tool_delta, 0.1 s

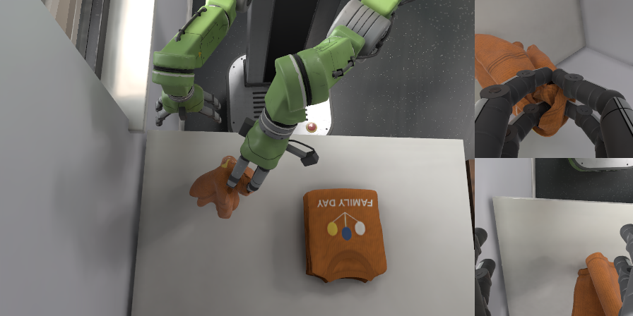R -122 1004 369, 0 100 0, 100 0 5, 126, tips 18 -74 147, 18 74 147, -18 74 147, -18 -74 147. L 14 790 159, -32 85 -42, -34 -51 -79, 0, tips 17 5 147, 18 -9 148, -18 -5 147, -18 13 146. Base. Camera 1203, 0 97 25, 100 0 0

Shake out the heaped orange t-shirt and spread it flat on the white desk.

R500500500500500500500 L500523486494500512501t501474484i500538475m500533478r500466481
